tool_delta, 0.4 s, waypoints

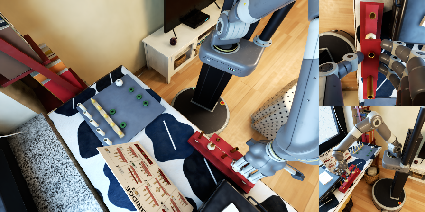R 322 633 95, -2 100 -1, -71 -3 -70, 32, tips 0 -29 175, 30 26 178, 0 26 178, -30 26 178. Base. Camera 831, -4 87 50, 100 4 0

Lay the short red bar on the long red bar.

R502499575500500500486t500507498i500496499m500496499r500496499 B500500500
